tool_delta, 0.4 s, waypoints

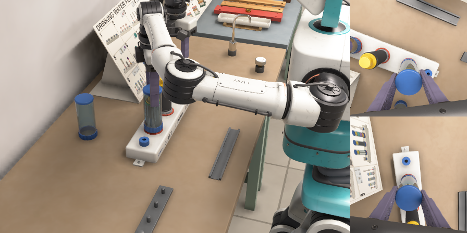R 1 788 1467, 0 100 0, 84 0 -54, 56. L -63 790 1268, 0 100 0, 20 0 -98, 55. Base. Camera 1807, 0 56 83, 100 0 0

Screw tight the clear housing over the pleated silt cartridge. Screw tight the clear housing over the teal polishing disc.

R501501500500500501515 L499501500500500501510 B500500500
